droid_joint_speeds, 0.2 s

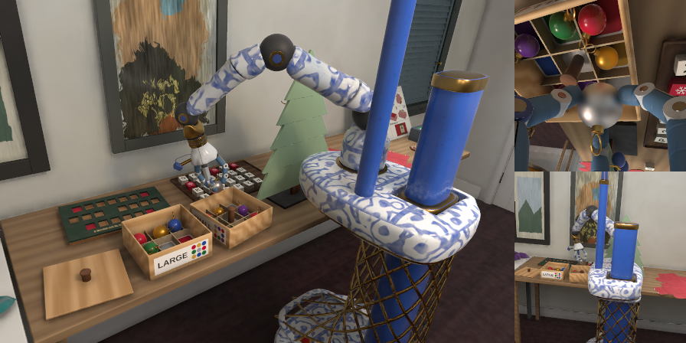R joints -59 56 -15 80 11 65 79, 369 349 139, -19 -28 -94, 80 -60 2, 41, tips 0 -28 146, 24 14 146, -25 14 146. Torso joints 595. Base. Camera -538 944 707, 69 -59 -43, -63 -78 6

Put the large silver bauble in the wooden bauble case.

[-0.15, 0.20, 0.23, -0.58, 0.02, 0.12, -0.09, 0.82, 0.000, 0.000, 0.000, 0.000, 0.000, 0.000, 0.000, 0.000, 0.000, 0.000, 0.000, 0.000, 0.00]
